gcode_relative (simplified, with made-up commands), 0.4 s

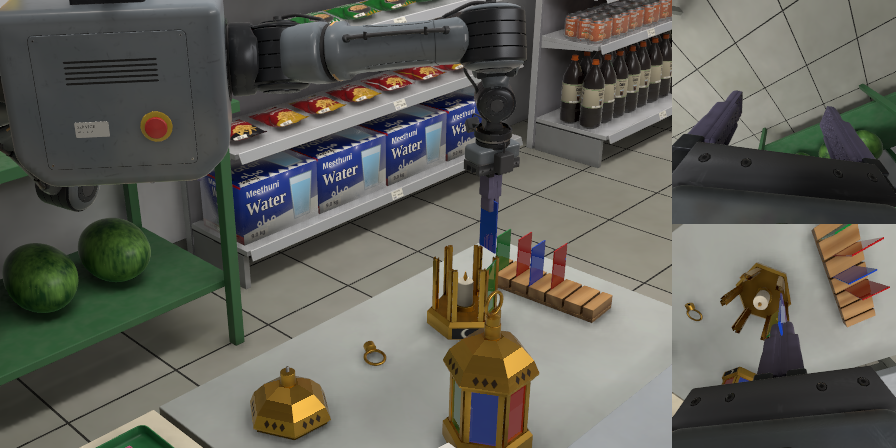R 181 -633 250, 0 0 -100, 42 -91 0, 2. L 535 -2 199, 0 0 -100, 0 100 0, 94. Base. Camera -1435 -239 998, 90 -5 -43, -7 -100 -3

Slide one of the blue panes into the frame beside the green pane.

T1 G91 G1 X0.8 Y-0.4 Z-40.1 A0.0 B0.0 C0.0 S0.0
